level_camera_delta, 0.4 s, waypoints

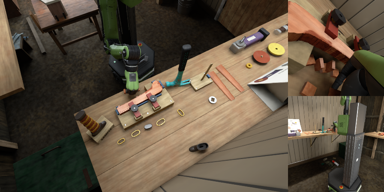R -76 772 396, -26 96 -6, 21 0 -98, 10, tips 12 25 124, 16 58 126, 7 44 67, -10 42 59. Base. Camera 1623, -1 90 43, 100 1 0

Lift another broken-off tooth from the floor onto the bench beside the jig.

R500516499499500500490t502506499i501495499m500500500r500500500 B500500500
